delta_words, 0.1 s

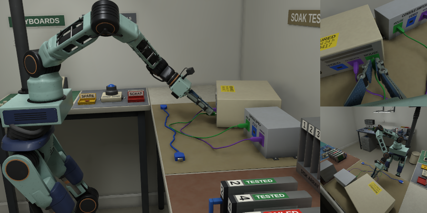R 191 413 1323, 74 66 -13, -17 0 -98, 12. Camera 481, -1 28 96, 100 3 0

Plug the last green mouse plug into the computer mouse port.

R right 13 down 2 near 2 tipright 1 close 12
